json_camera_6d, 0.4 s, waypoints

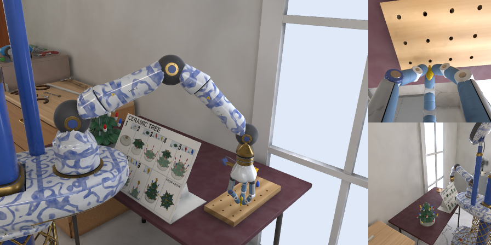R 204 274 1221, -1 93 37, 98 -6 17, 8, tips 0 -13 147, 11 6 146, -10 6 147. Base. Camera 1514, 1 -93 -37
{"arm": {"position": [0.204, 0.274, 1.221], "rotation": [-0.180, -0.363, 0.914, 0.984, -0.058, 0.171], "gripper": 0.008, "thumb": [0.000, -0.013, 0.147], "index": [0.011, 0.006, 0.146], "middle": [-0.010, 0.006, 0.147]}, "base": [0.000, 0.000, 0.000]}

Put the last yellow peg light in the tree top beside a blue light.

{"arm": {"position": [0.202, 0.248, 1.252], "rotation": [-0.181, -0.372, 0.911, 0.983, -0.052, 0.174], "gripper": 0.000, "thumb": [0.000, -0.004, 0.142], "index": [0.000, 0.000, 0.140], "middle": [0.001, -0.001, 0.140]}, "base": [0.000, 0.000, 0.000]}
